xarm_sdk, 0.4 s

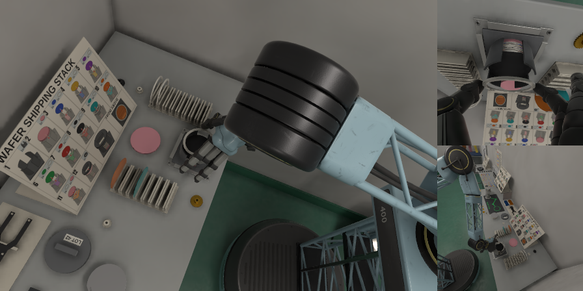R 568 -305 104, 55 -10 -83, 17 99 0, 95, tips 0 -63 175, 30 115 165, 0 56 178, -30 115 165. Camera 640 159 1008, -13 -45 -88, -98 -9 19
arm.set_servo_cartesian([568.0, -305.2, 104.2, -179.8, 34.1, 170.2])
arm.set_gripper_position(531)
arm.move_thumb(0.0, -62.7, 175.5)
arm.move_index(30.3, 114.9, 165.0)
arm.move_middle(0.0, 55.7, 177.6)
arm.move_ring(-30.3, 114.7, 165.0)

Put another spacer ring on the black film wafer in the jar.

arm.set_servo_cartesian([568.6, -304.3, 97.7, -179.8, 34.1, 170.0])
arm.set_gripper_position(449)
arm.move_thumb(0.0, -59.7, 175.6)
arm.move_index(30.3, 114.6, 165.2)
arm.move_middle(0.0, 50.8, 177.6)
